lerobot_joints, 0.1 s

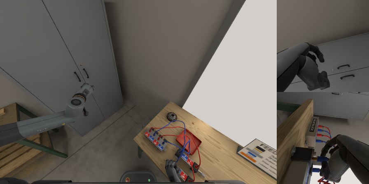R joints -10 49 -84 102 94 85 -113, 224 -243 77, 66 -59 -46, 74 61 28, 0, tips 13 34 106, 25 56 110, 6 45 64, -14 43 57. L joints 22 85 -58 114 -32 -50 54, 598 379 400, 62 69 -39, -78 59 -19, 14, tips 18 -25 108, 26 -68 109, 6 -44 75, -13 -40 67. Torso joints 895. Base. Camera 131 0 852, 70 0 -71, 0 -100 0
{"right_j1.pos": -10.5, "right_j2.pos": 48.6, "right_j3.pos": -83.5, "right_j4.pos": 102.3, "right_j5.pos": 94.5, "right_j6.pos": 85.3, "right_j7.pos": -112.6, "right_grip.pos": 0, "right_thumb_x.pos": 12.9, "right_thumb_y.pos": 34.2, "right_thumb_z.pos": 106.1, "right_index_x.pos": 24.7, "right_index_y.pos": 56.2, "right_index_z.pos": 109.7, "right_middle_x.pos": 5.6, "right_middle_y.pos": 44.9, "right_middle_z.pos": 63.5, "right_ring_x.pos": -13.5, "right_ring_y.pos": 42.8, "right_ring_z.pos": 56.8, "left_j1.pos": 22.2, "left_j2.pos": 85.1, "left_j3.pos": -57.8, "left_j4.pos": 114.1, "left_j5.pos": -32.0, "left_j6.pos": -50.4, "left_j7.pos": 54.4, "left_grip.pos": 15, "left_thumb_x.pos": 17.7, "left_thumb_y.pos": -25.2, "left_thumb_z.pos": 108.0, "left_index_x.pos": 25.9, "left_index_y.pos": -67.7, "left_index_z.pos": 108.9, "left_middle_x.pos": 5.6, "left_middle_y.pos": -43.9, "left_middle_z.pos": 75.0, "left_ring_x.pos": -13.1, "left_ring_y.pos": -40.4, "left_ring_z.pos": 67.0, "t1.pos": 895.0, "forward.pos": 0.0, "left.pos": 0.0, "turn_left.pos": 0.0}

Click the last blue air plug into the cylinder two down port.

{"right_j1.pos": -10.5, "right_j2.pos": 48.5, "right_j3.pos": -83.6, "right_j4.pos": 102.0, "right_j5.pos": 94.5, "right_j6.pos": 85.3, "right_j7.pos": -112.5, "right_grip.pos": 0, "right_thumb_x.pos": 19.6, "right_thumb_y.pos": 47.5, "right_thumb_z.pos": 100.4, "right_index_x.pos": 23.8, "right_index_y.pos": 40.8, "right_index_z.pos": 99.6, "right_middle_x.pos": 5.6, "right_middle_y.pos": 45.0, "right_middle_z.pos": 63.6, "right_ring_x.pos": -13.5, "right_ring_y.pos": 42.9, "right_ring_z.pos": 56.8, "left_j1.pos": 22.3, "left_j2.pos": 85.1, "left_j3.pos": -57.8, "left_j4.pos": 114.1, "left_j5.pos": -31.9, "left_j6.pos": -50.5, "left_j7.pos": 54.2, "left_grip.pos": 15, "left_thumb_x.pos": 17.7, "left_thumb_y.pos": -25.3, "left_thumb_z.pos": 108.1, "left_index_x.pos": 25.9, "left_index_y.pos": -67.6, "left_index_z.pos": 108.9, "left_middle_x.pos": 5.6, "left_middle_y.pos": -44.2, "left_middle_z.pos": 74.8, "left_ring_x.pos": -13.3, "left_ring_y.pos": -40.9, "left_ring_z.pos": 66.2, "t1.pos": 895.0, "forward.pos": -0.1, "left.pos": 0.0, "turn_left.pos": 0.0}
